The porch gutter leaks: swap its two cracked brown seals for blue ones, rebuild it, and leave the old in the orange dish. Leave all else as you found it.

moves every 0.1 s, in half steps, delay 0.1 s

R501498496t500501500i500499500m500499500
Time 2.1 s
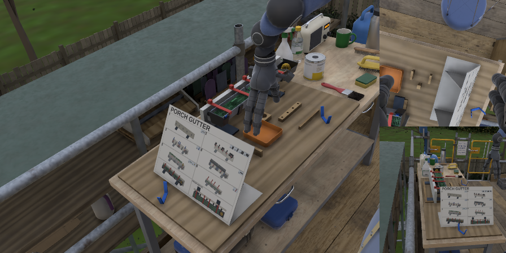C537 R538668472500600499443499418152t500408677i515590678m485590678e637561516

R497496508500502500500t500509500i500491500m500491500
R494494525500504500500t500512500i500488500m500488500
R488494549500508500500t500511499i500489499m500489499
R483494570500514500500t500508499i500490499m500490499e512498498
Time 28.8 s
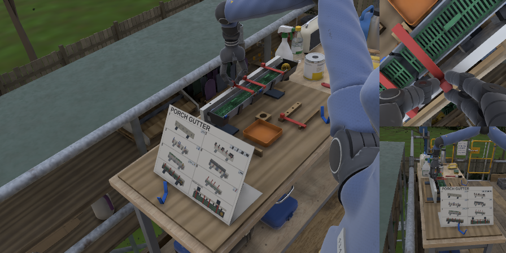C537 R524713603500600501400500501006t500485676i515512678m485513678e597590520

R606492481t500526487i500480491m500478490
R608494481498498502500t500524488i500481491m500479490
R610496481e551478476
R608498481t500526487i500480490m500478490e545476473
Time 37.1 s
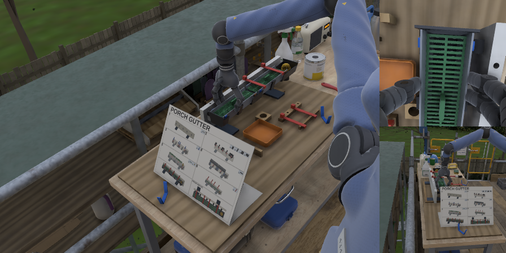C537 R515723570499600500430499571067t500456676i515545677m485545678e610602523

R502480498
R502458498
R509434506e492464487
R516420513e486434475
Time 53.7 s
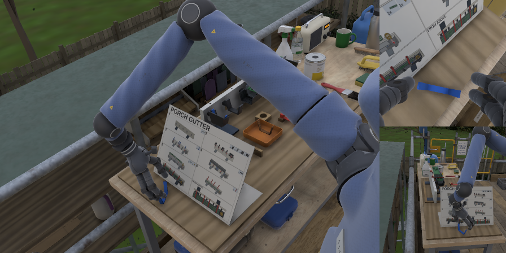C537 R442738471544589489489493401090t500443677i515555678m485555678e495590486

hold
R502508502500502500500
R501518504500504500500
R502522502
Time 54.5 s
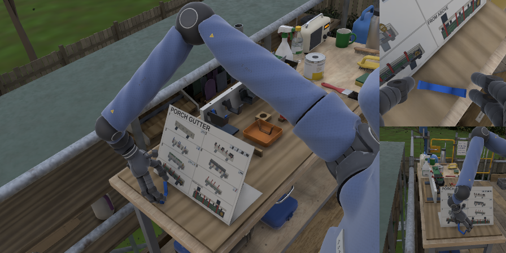C537 R442743472544589488488493401090t500443677i515555678m485555678e494593487

R502498498
Rt500504500i500496500m500496500
Rt500505500i500495500m500495500
R503498496t500505500
Rt500502500i500499500m500499500
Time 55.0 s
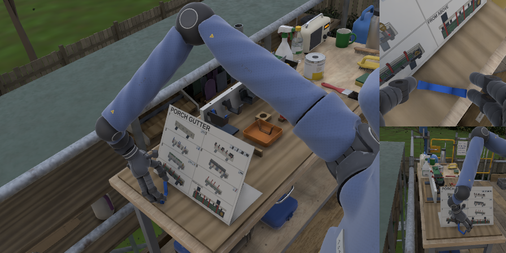C537 R442744472544589488488493401083t500447677i515552678m485552678e494594487

Rt500505500i500496500m500496500
Rt500501500i500499500m500499500
Rt500504500i500497500m500496500
Rt500504500i500497500
Rt500505500i500496500m500495500
Rt500505500m500494500
Rt500504500m500495500
Rt500503500m500496500
Rt500502500i500501500
Rt500501500
Rm500497500
R502494498i500501500
R502484498
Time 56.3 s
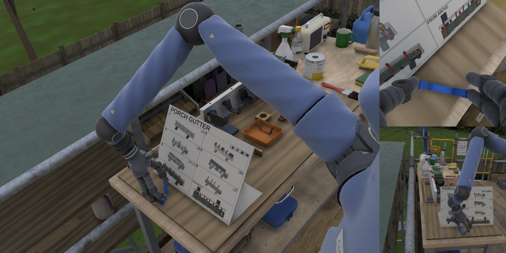C537 R442744472544589488488493401076t500450677i515546678m485551678e494594487

R502468498i500501500
R502448498502504502500
R502430498502510502500
R506412503500514500500
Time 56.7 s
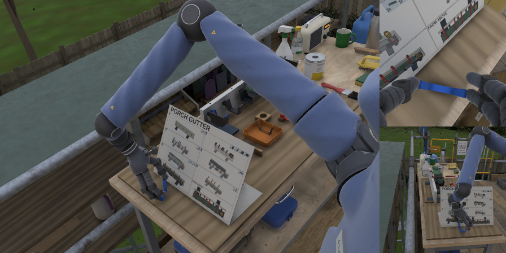C537 R442738472543589488486493401075t500450677i515547678m485549678e497590487

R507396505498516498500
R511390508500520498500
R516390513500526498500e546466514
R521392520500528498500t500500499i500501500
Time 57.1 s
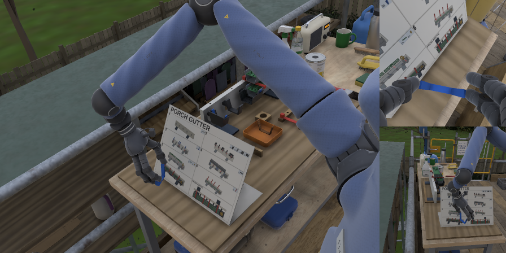C537 R443720473542589484477493403075t500451677i515547678m485549678e507579489

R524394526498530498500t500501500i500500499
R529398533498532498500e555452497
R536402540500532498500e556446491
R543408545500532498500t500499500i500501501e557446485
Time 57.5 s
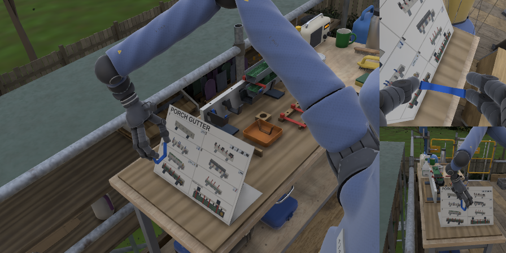C537 R447695479536589473453493412074t500451677i515547677m485548678e522570493

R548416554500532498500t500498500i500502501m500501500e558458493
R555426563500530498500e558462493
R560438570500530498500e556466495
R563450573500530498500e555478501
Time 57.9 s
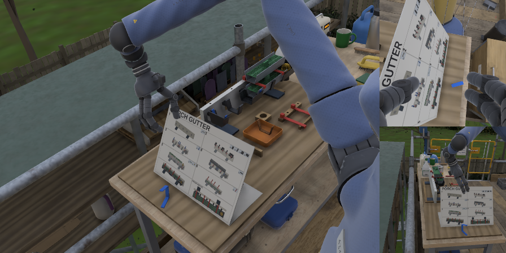C537 R457677491529589466434493425076t500450677i515549678m485549678e539560492

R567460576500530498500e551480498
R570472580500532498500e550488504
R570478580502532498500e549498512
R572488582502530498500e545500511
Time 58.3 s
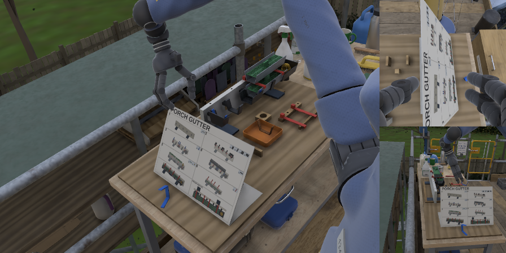C537 R471668508520589459418493443076t500450677i515549678m485549678e555555494

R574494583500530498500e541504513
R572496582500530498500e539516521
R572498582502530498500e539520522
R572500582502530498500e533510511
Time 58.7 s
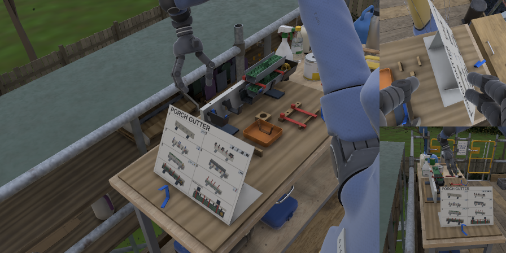C537 R484666525511589456408493462076t500450677i515549678m485549678e570556497

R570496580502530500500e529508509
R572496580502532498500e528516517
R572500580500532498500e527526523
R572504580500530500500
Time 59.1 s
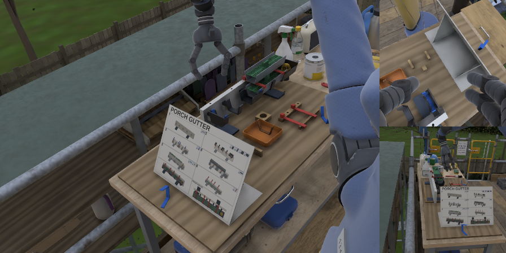C537 R501666546499589455401493487076t500450677i515549678m485549678e581558500

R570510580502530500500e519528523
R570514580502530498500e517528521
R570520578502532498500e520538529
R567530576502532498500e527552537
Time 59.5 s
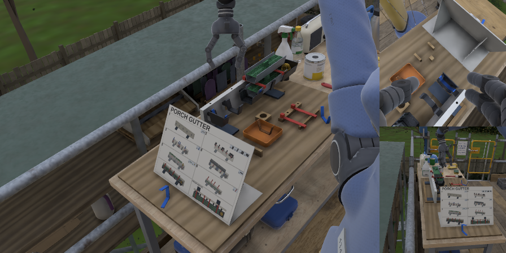C537 R516669564489589456401493511076t500450677i515549678m485549678e590563504

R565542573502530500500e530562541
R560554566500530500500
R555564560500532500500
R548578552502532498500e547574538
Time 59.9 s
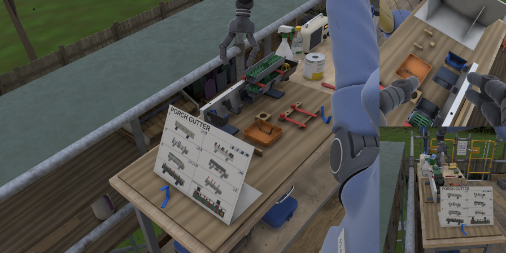C537 R528676579480589459405493531076t500450677i515549678m485549678e600575511

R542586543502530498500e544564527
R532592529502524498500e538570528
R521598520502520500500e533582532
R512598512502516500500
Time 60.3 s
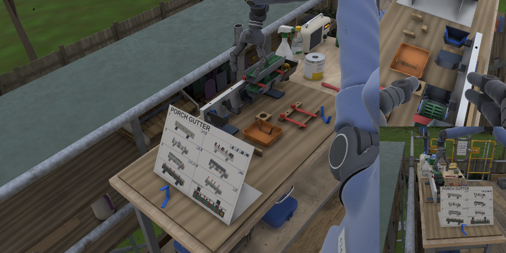C537 R538693591471589464415494552076t500450677i515549678m485549678e613589516

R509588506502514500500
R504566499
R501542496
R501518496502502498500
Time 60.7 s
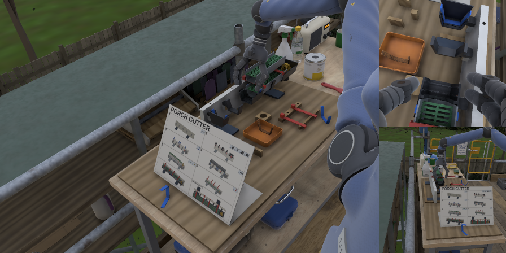C537 R540715594467589468422493562076t500450677i515549678m485549678e620602520

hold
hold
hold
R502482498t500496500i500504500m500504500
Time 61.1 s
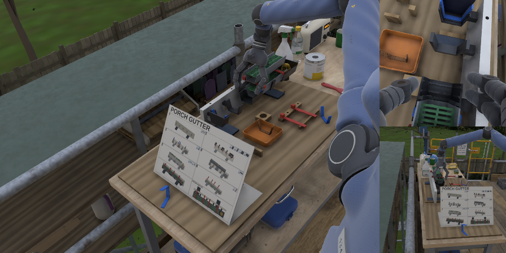C537 R540718594467589469422493562076t500450677i515549678m485549678e621604521

R503462496502498500500t500493500i500507500m500507500
R499434492502496500500
R494414487500494500500
R487404480500490500500
